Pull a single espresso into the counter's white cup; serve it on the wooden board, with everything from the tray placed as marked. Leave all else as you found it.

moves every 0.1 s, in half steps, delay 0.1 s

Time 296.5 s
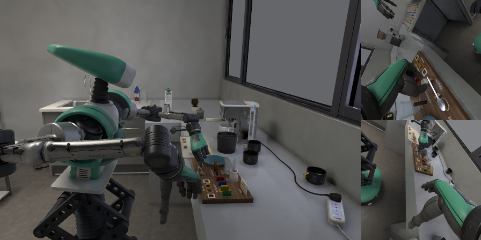C514 R499585378500600500544500590096t515488623i521606624m504606625r487607622l472604602e409541354 L527613494534594499504500600004t515467624i516441626m507456565r490458557l478459552e467577584

L518500388499492499500
L518500391499492499500e560502420
L516502397500492500500
L515508406500494500500
L515516414499494499500
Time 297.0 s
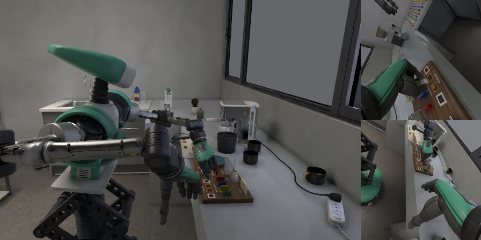C514 R499585378500600500544500590096t515488623i521606624m504606625r487607622l472604602e409541354 L531613466534594501497500600004t515467624i516441626m507456565r490458557l478459552e482578563

L512528438499494499500
L504540472
L502538496
L501522504
hold
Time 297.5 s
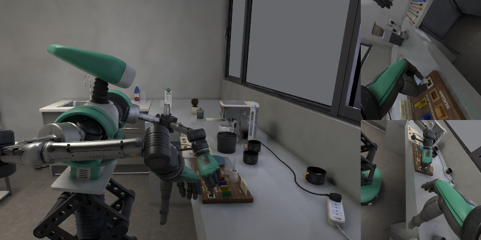C514 R499585378500600500544500590096t515488623i521606624m504606625r487607622l472604602e409541354 L533620455534594501494501600004t515467624i516441626m507456565r490458557l478459552e483582555

hold
hold
L500502500
L500506500
L500508500499498499500
